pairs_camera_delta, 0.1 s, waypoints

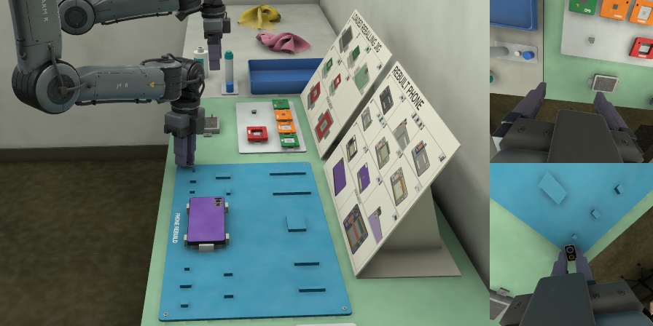R -144 -10 1496, -5 92 40, -56 31 -77, 19. L -82 -288 1750, 3 89 45, -1 45 -89, 94. Base. Camera 706, -1 -88 -47

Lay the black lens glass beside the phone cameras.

R: position x=+7 y=-16 z=-27 rotation rx=+0.4 ry=-14.1 rz=-7.6 grip=-1 | L: position x=+0 y=+0 z=+0 rotation rx=-0.3 ry=+0.0 rz=-0.2 | base forward=+1 left=+0 turn_left=+0.0
